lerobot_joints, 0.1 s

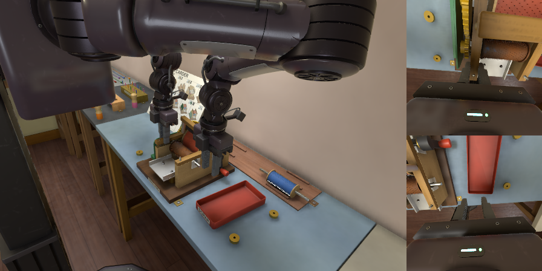R joints 90 53 -115 126 -69 -14 -19, 334 -195 1024, 0 0 -100, 0 -100 0, 32. L joints 85 24 -113 114 -69 -14 -2, 336 62 995, -1 0 -100, -1 -100 0, 17. Torso joints 915. Base. Camera -41 -611 1444, 55 67 -49, 78 -62 4
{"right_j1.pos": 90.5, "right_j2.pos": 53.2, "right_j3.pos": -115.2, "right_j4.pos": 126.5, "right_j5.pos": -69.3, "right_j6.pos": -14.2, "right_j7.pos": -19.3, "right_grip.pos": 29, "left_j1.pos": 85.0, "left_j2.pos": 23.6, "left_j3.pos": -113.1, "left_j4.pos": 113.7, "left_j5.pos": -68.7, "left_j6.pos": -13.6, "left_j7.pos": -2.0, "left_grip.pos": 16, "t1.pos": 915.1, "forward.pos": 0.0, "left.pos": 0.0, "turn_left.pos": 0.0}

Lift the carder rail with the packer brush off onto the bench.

{"right_j1.pos": 90.5, "right_j2.pos": 53.2, "right_j3.pos": -115.2, "right_j4.pos": 126.5, "right_j5.pos": -69.3, "right_j6.pos": -14.2, "right_j7.pos": -19.2, "right_grip.pos": 29, "left_j1.pos": 86.8, "left_j2.pos": 24.4, "left_j3.pos": -111.4, "left_j4.pos": 116.0, "left_j5.pos": -70.7, "left_j6.pos": -12.0, "left_j7.pos": -0.4, "left_grip.pos": 8, "t1.pos": 915.2, "forward.pos": 0.0, "left.pos": 0.0, "turn_left.pos": 0.0}
